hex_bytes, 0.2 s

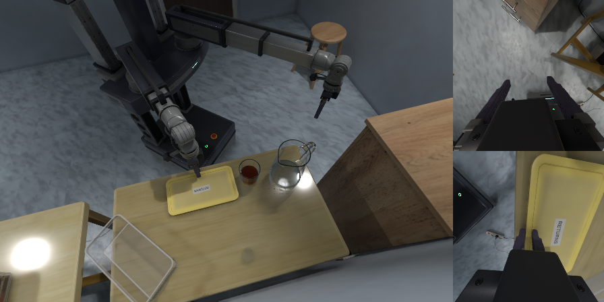R -165 775 356, 3 99 -12, 23 -12 -97, 14. L 393 777 665, 0 100 0, -52 0 -85, 80. Camera 795, -5 86 50, 100 6 0

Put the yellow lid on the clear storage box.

800800800800800800FFF800800800800800800000
